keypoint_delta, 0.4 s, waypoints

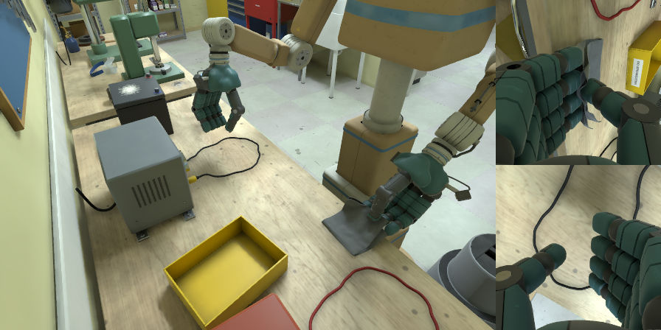R -110 472 809, -5 96 -26, -87 9 49, 30, tips 0 -29 180, 43 26 183, 14 26 183, -14 26 183, -43 26 183. L 296 566 488, -67 65 -36, -57 -76 -30, 0, tips 0 16 181, 43 -6 185, 14 -6 185, -14 -6 185, -43 -6 184. Camera 1514, -3 63 78, 100 6 0

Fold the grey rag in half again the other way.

R500500500504500498496501502t500499500i500500500m500500500r500500500l500500500 L497496499t500492497i500504498m500504498r500504498l500504498
